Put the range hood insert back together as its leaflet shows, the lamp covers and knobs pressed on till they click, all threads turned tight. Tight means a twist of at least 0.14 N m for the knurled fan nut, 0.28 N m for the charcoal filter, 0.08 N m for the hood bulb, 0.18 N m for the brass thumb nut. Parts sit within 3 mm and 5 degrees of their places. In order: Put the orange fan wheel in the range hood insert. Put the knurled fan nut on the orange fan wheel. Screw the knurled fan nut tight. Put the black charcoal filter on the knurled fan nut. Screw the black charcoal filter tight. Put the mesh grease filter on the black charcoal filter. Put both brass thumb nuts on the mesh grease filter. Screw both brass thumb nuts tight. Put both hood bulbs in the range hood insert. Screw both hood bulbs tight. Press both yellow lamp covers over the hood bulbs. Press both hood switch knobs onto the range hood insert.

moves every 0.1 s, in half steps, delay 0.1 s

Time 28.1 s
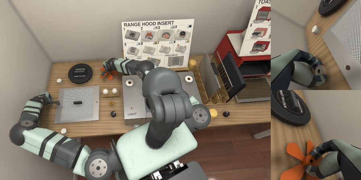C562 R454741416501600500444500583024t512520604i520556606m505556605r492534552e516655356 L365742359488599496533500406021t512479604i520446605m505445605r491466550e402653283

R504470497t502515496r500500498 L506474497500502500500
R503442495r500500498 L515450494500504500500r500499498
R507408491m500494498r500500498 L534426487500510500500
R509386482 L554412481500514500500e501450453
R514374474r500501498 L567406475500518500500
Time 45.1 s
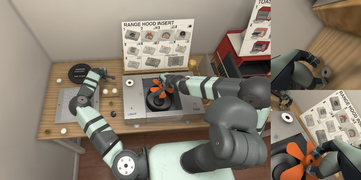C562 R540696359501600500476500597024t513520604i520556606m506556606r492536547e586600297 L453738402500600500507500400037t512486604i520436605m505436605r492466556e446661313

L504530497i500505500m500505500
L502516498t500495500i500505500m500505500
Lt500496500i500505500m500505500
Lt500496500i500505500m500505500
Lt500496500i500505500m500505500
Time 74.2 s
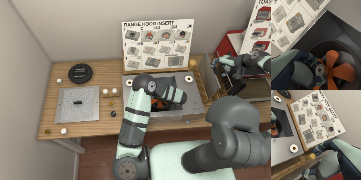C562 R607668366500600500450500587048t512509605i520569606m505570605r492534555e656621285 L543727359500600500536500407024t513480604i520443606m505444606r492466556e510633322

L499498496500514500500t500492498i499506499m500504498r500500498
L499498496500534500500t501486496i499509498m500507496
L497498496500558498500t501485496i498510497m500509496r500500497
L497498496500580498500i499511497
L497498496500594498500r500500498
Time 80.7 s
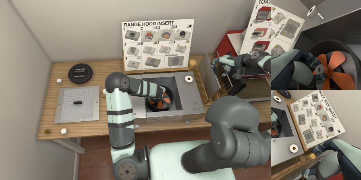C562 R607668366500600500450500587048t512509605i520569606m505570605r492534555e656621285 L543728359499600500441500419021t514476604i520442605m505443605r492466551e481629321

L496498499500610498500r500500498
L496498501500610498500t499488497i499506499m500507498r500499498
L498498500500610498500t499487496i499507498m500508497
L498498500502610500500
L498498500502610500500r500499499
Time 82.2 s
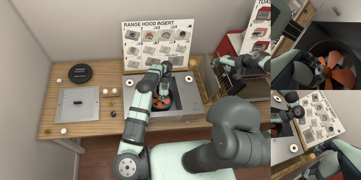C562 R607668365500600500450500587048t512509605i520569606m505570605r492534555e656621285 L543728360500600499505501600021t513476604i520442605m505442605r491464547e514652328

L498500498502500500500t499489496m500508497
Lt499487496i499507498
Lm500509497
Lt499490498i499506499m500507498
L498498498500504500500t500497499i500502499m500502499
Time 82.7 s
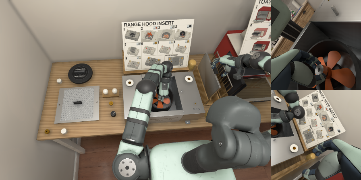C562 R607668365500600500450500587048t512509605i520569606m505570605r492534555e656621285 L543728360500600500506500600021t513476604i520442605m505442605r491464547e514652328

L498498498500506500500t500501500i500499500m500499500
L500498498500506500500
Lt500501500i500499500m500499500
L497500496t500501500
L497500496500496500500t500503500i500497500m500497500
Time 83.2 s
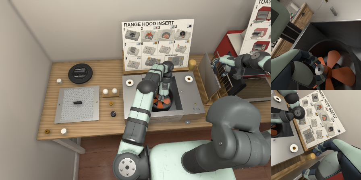C562 R607668366500600500450500587048t512509605i520569606m505570605r492534555e656621285 L543728360500600499509501600025t513478604i520440605m505440605r491464547e514652328

L497498496500476500500t500506500i500495500m500495500r500501502
L497498496500452500500t500506500r500501504
L495498497502424500500t500505500i500498500m500498500r500501504
L495498497502402500500r501501505
L495498497500392500500r501501504
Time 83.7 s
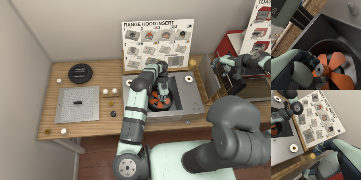C562 R607668366500600500450500587048t512509605i520569606m505570605r492534555e656621285 L543728360500600500458500591036t513484604i520435605m505435605r491465552e503646329

L495498497500390498500r500501504e403462491
L497496496500390498500
L497496496500390500500r500500501
L499498496500390500500
L499498496502390500500
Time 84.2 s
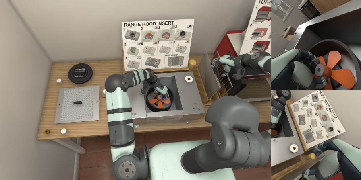C562 R607668366500600500450500587048t512509605i520569606m505570605r492534555e656621285 L543728359500600500401500514037t513485604i520435605m505435605r492466555e481636324

L497498496502390500500e460478478
L497498496500390500500
L500498498500390500500
L500498500502394502500e547478501
L502500498502396502500e555500514
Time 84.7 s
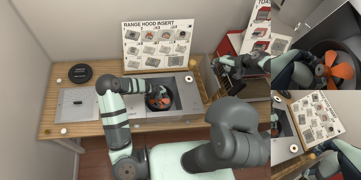C562 R607668366500600500450500587048t512509605i520569606m505570605r492534555e656621285 L542728359499600500434499425037t513485604i520435605m505435605r492466555e480630321

L502500498500402500500e566516520
L502500498500402500500
L500500500500400502500
L502498500502406502500t500498500i500503500m500503500e614516502
L502498498502422502500t500496500i500505500m500505500
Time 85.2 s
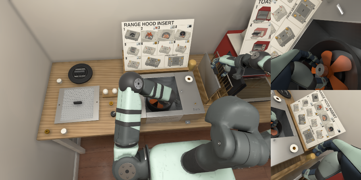C562 R607668366500600500450500587048t512509605i520569606m505570605r492534555e656621285 L543728359500600500516500401036t513485604i520436605m505436605r492466555e503632323

L499500496500448500500m500505500
L497500496500480500500t499497500i500505500m500505500
Lt499497500i500505500m500505500
L498500498500504500500t500497500i500505500m500505500
L500500498t500497501i499500500m500505500
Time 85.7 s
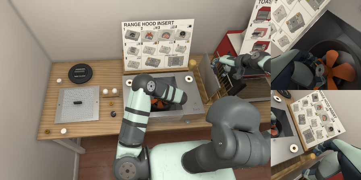C562 R607668366500600500450500587048t512509605i520569606m505570605r492534555e656621285 L543728359500600500536500407024t513480604i521443606m505444606r492466555e510634323

Lt500497501m501500500
L499500496500510500500t500498499i499503499m500502499
L499500496500530500500t501492498i499507499m500505498r500500498
L498498498500554500500t501489497i499509498m500508497
L498498498500578498500r500500498
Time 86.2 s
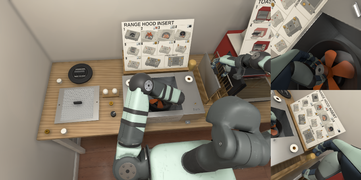C562 R607668366500600500450500587048t512509605i520569606m505570605r492534555e656621285 L543728359499600500516500401021t513478604i520443605m505445605r492466554e504632323

L497498496500594498500t501488497i499509498m500507497r500500498
L497498496500598498500r500500498e395490490
L497498496500600500500t501486496m500508497r500500498e418488482
L497498496500604500500i499510497r500500498
L497498496500608498500r500500498
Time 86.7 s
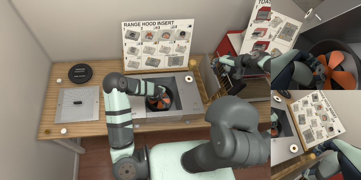C562 R607668366500600500450500587048t512509605i520569606m505570605r492534555e656621285 L543728359499600500434500425020t513477604i520443606m505445605r492466551e480630321

L497498496500612498500r500500498
L497498496500612498500
L497498496500610500500r500499498
L497498496500610500500
L497498496500610500500
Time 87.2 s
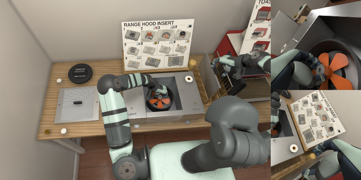C562 R607668366500600500450500587048t512509605i520569606m505570605r492534555e656621285 L543728360500600501401500514020t513477604i520444605m505445605r492465548e480636324

L495500497500610500500
L496500499500610500500r500499499
L496498499500608502500
L496500499500608502500
L496500499500604502500
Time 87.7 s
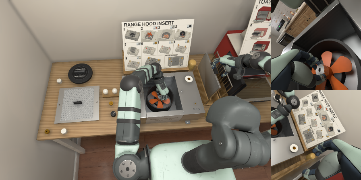C562 R607668365500600500450500587048t512509605i520569606m505570605r492534555e656621285 L543728360501600500458500591020t513477604i520443605m505445605r492464547e503646329

L496498499500586500500
L496498499500562500500
L496498501500534502500
hold
hold
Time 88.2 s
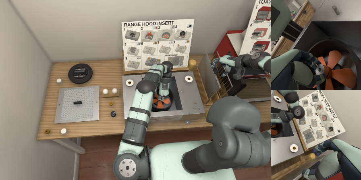C562 R607668365500600500450500587048t512509605i520569606m505570605r492534555e656621285 L543728360500600499506501600020t512477604i520443605m505445605r492464547e514652328

hold
L498498498
Lt501490497i499507498m500506498
L498498498502502500500t500496499i500502499m500502499
L498498498502506500500t500501500i500499500m500499500
hold
Lt500501500m500499500
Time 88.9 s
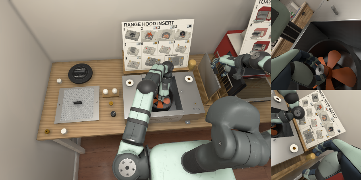C562 R607668366500600500450500587048t512509605i520569606m505570605r492534555e656621285 L543728360500600500509500600023t512478604i520442605m505443606r492464547e515652328

Lt500501500i500499500
L497500496500496500500t500503500i500497500m500497500
L496500499500476500500t500506500i500493499m500492499r500501502
L496500499500452500500t500506500i500495499m500492499r500502505
L494498499500424500500i500497500m500496500r500502506
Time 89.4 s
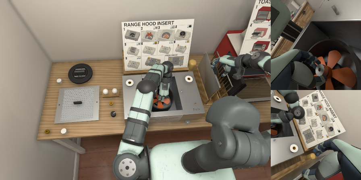C562 R607668366500600500450500587048t512509605i520569606m505570605r492534555e656621285 L543728360500600500498500600032t512482604i520437605m505438605r492465548e511651328

L495498497500402500500
L495496497500392500500i500501500r500500504
L497496494500390498500e401458489
L497496494502390498500
L497498496502388500500
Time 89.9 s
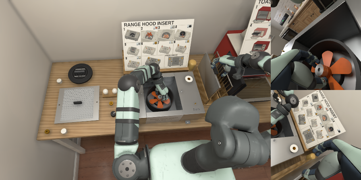C562 R607668366500600500450500587048t512509605i520569606m505570605r492534555e656621285 L543728360500600500420501560037t512485604i520436605m505436605r492466555e488640327

L498498498500390500500
L500498498500390500500
L499498496500388500500e460480480
L499498496500388500500
L500498498502390500500
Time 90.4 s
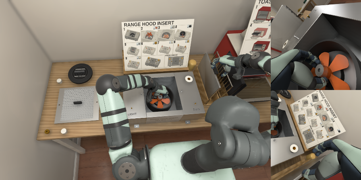C562 R607668366500600500450500587048t512509605i520569606m505570605r492534555e656621285 L542728359500600499407500464037t512485604i520436605m505436605r492466555e475633321

L500498498502394502500
L500498498502398502500e554498512
L502500500500402500500e556526524
L502500500500402500500e585526523
L500500500500400502500
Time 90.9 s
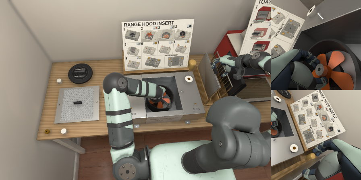C562 R607668365500600500450500587048t512509605i520569606m505570605r492534555e656621285 L543728359500600499473500404037t512485604i520436605m505436605r492466555e490633324

L502498498502406502500t500497501i500502501m500503500
L502500498502422502500t500495501i500504501m500505500
L499500496500448502500t500495500i500505500m500505500
L497500496500480500500t500494500i500506500m500505500
L496500499500500500500t500494500i500506500m500505500
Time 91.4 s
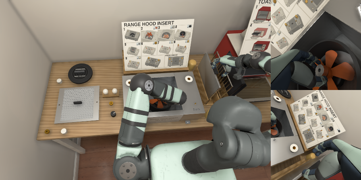C562 R607668365500600500450500587048t512509605i520569606m505570605r492534555e656621285 L543728359499600500538501407028t512481605i520440606m505440605r492466555e509635324

Lt500495500i500501500m500501500
Lt500498499i499503499m500501499
Lt501491497i499506498m500504498r500500499
L500500498500510500500t501485495i498510497m500508497r500500497
L497498496500530500500t501483495i498510497m500509497
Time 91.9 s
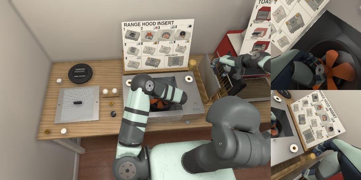C562 R607668366500600500450500587048t512509605i520569606m505570605r492534555e656621285 L543728359499600500535500406022t513477604i520442605m505442605r492466555e508635324

L497498496500556498500
L495498497500578498500r500500498e401494503
L495498497500594498500r500500498e384494498
L496498499500600498500r500500498e402478483
L496498499500604498500e432472476
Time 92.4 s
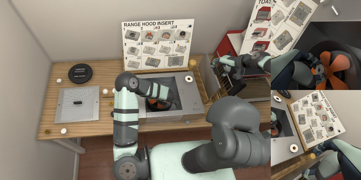C562 R607668366500600500450500587048t512509605i520569606m505570605r492534555e656621285 L543728359500600500474500404021t514476604i520443605m505443605r492466551e487631323

L498496498502608500500t499485495r500500498
L498496498502610498500
L496498499500610498500
L496498499500610498500r500499498
L498498498500610498500
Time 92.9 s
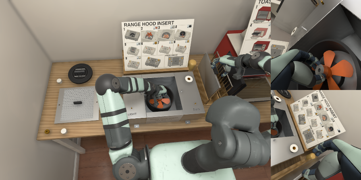C562 R607668366500600500450500587048t512509605i520569606m505570605r492534555e656621285 L543728359500600500406500467021t513476604i520443605m505443605r492466549e477634322

L498498500500610498500
L498498500502610500500
L498498500502610500500i499509498r500499500
L498498498500608500500
L498498498500608500500
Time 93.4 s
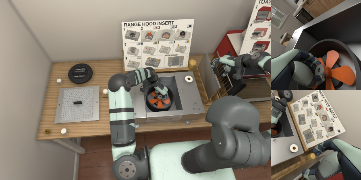C562 R607668366500600500450500587048t512509605i520569606m505570605r492534555e656621285 L543728360501600500421500561021t513476604i520443605m505443605r492464547e493642328

L500498498500610500500
L500498498500604502500
L500498498500584502500
L500498498500560500500
L498498498500530500500
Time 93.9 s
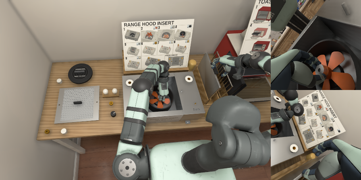C562 R607668366500600500450500587048t512509605i520569606m505570605r492534555e656621285 L543728360500600499497501600021t513476604i520443605m505443605r492464547e513652328

hold
hold
L498498498502500500500t499486496i499509498
L498498498502504500500t499493498i500504499m500504499
L498498498500506500500t501500500i499500500m500501500
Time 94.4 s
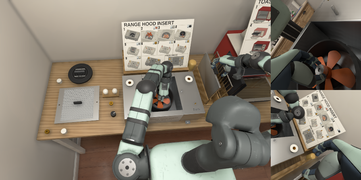C562 R607668365500600500450500587048t512509605i520569606m505570605r492534555e656621285 L543728360500600500507500600021t513476604i520443605m505442605r492464547e514652328

Lt500501500i500499500m500499500
hold
Lt500501500i500499500m500499500
L497500496500496500500t500502500m500499500
L497498496500478500500t500506500i500495500m500495500r500500501
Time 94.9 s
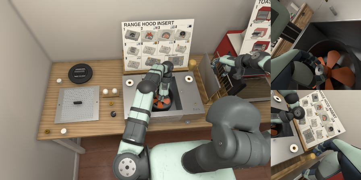C562 R607668366500600500450500587048t512509605i520569606m505570605r492534555e656621285 L543728360500600499508501600026t513478604i520440606m505440606r492464547e514653328

L497498496502452500500t500507500m500494499r500501504
L495498497502424500500m500496499r500501504
L495498497500402500500i500499500m500499500r500501505
L495498497500390500500r500501504
L495498497500388500500m500501500r500501504e403460489
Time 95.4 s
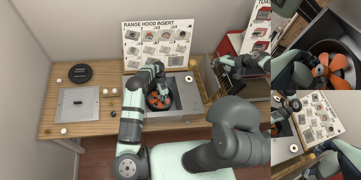C562 R607668366500600500450500587048t512509605i520569606m505570605r492534555e656621285 L543728360500600500441500581037t513485604i520435606m505435605r492466553e499644329

L497498494500390498500m500501500
L497496494502390498500
L499496496502390500500
L500498498500390500500
L500498498500390500500
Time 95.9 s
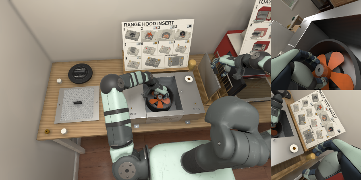C562 R607668365500600500450500587048t512509605i520569606m505570605r492534555e656621285 L542728359500600500400500493037t513485604i520435606m505436605r492466555e478635323

L500498498500390500500
L500498498500390500500
L500498498502392500500e545480501
L502498498502398502500e552500512
L502500498500402502500e566516520
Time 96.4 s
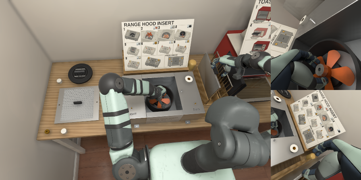C562 R607668365500600500450500587048t512509605i520569606m505570605r492534555e656621285 L542728359500600500449500414037t513485604i520435606m505436605r492466555e483630321

L500500498500402500500
L500500500502400502500
L502500500502406502500t500497500i500504499m500503500
L504500497500424502500t500496500i500506499m500505500
L499500496500448500500t500496500i500506500m500505500
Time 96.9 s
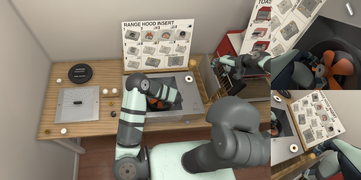C562 R607668365500600500450500587048t512509605i520569606m505570605r492534555e656621285 L543728359500600500528500404032t513483604i520439605m505438605r492466555e508633323

L495500497500480500500t500496500i500504500m500505500
Lt500497500i500504500m500505500
Lt500497500i500499500m500505500
L500498498500502500500t500497500m500505500
Lt500496500m500500499
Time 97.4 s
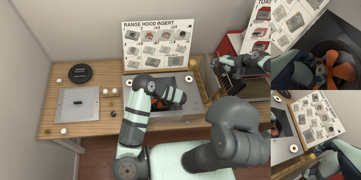C562 R607668366500600500450500587048t512509605i520569606m505570605r492534555e656621285 L542728359500600500536500407024t513479604i520441605m505444606r492466555e510634322

L500500498500510500500t500498500i499503500m500502499e489504506
L499500496500530500500t501492498i499506499m500506498r500500498e468496505
L498498498500556500500t501486496i499509498m500510497
L498498498500580498500t501485495m500510496r500500497
L497498496500594498500t500489497i499506498m500507497
